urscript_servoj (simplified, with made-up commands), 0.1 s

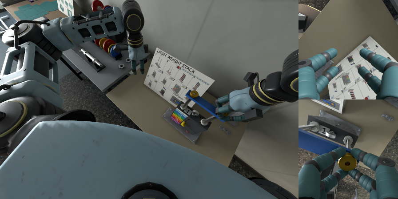R joints 91 66 -75 140 102 -99 163, 315 -194 369, 0 0 -100, 3 -100 0, 7, tips 20 -11 129, 19 12 130, -19 6 128, -19 -7 128. L joints 87 54 -82 112 90 -96 -98, 443 200 328, 0 1 -100, 91 41 0, 37, tips 19 27 131, 19 -26 131, -19 -27 131, -19 26 131. Torso joints 775. Base. Camera 113 20 714, 42 15 -90, 34 -94 0
right: servoj([1.5895, 1.1499, -1.3161, 2.4409, 1.7828, -1.7355, 2.8509])
right: rq_move(238)
right: set_thumb([0.020, -0.011, 0.129])
right: set_index([0.019, 0.012, 0.130])
right: set_middle([-0.019, 0.006, 0.128])
right: set_ring([-0.019, -0.007, 0.128])
left: servoj([1.5177, 0.9368, -1.4278, 1.9487, 1.5740, -1.6799, -1.7115])
left: rq_move(171)
left: set_thumb([0.019, 0.027, 0.131])
left: set_index([0.019, -0.026, 0.131])
left: set_middle([-0.019, -0.027, 0.131])
left: set_ring([-0.019, 0.026, 0.131])
set_torso([0.775])
set_base([0.000, 0.000, 0.0000])

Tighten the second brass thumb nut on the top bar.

right: servoj([1.5662, 1.1389, -1.2891, 2.4330, 1.7830, -1.7482, 2.4145])
right: rq_move(197)
right: set_thumb([0.019, -0.022, 0.131])
right: set_index([0.019, 0.022, 0.131])
right: set_middle([-0.019, 0.022, 0.131])
right: set_ring([-0.019, -0.023, 0.131])
left: servoj([1.5173, 0.9361, -1.4282, 1.9467, 1.5736, -1.6795, -1.7128])
left: rq_move(172)
left: set_thumb([0.019, 0.026, 0.131])
left: set_middle([-0.019, -0.026, 0.131])
set_base([0.000, 0.000, -0.0003])
